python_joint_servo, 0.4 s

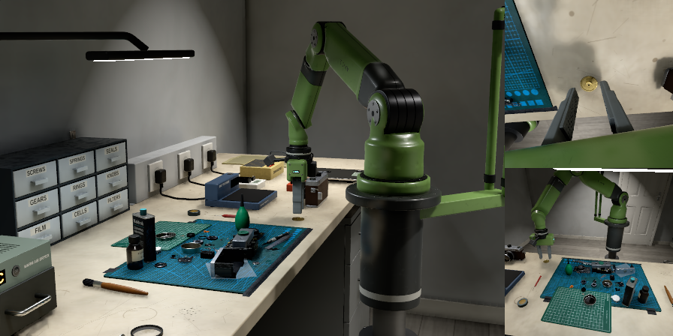R joints 9 61 81 -11 44 -75, 483 -77 20, 0 0 -100, 81 -59 0, 38. Camera -933 726 432, 89 -42 -18, -43 -90 -1
arm.servo_j([0.159, 1.068, 1.417, -0.197, 0.765, -1.304])
arm.gripper.move(0.038)

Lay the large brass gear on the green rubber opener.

arm.servo_j([0.160, 1.127, 1.396, -0.184, 0.717, -1.291])
